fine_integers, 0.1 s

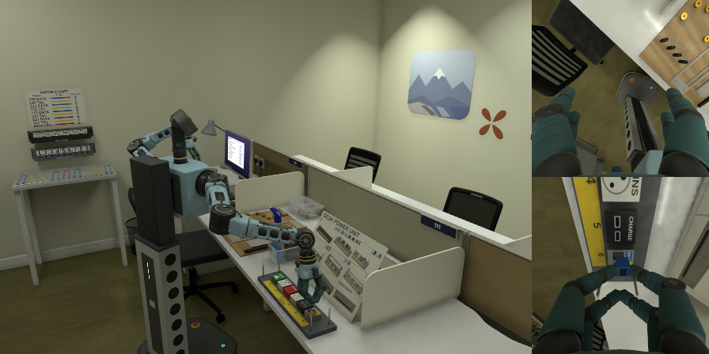R 65 -755 848, -8 -23 -97, 94 -34 1, 11, tips 19 -10 130, 19 17 131, -19 4 128, -19 -5 128. L 309 321 1127, 0 1 -100, 34 -94 0, 112, tips 19 66 131, 19 -66 131, -19 -66 131, -19 66 131. Base. Camera -924 -1514 1672, 68 68 -28, 70 -71 -2
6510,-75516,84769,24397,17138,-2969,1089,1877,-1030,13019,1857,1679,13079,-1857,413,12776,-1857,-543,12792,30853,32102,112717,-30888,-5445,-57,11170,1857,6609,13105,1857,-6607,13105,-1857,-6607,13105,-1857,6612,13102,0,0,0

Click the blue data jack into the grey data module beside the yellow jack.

5967,-76085,83338,24468,16932,-3124,0,1872,1556,11547,1857,-2483,10106,-1857,-2573,10487,-1857,2460,10473,30861,32140,112697,-30894,-5445,-33,11170,1857,6610,13104,1857,-6607,13105,-1857,-6607,13105,-1857,6614,13101,9,13,2
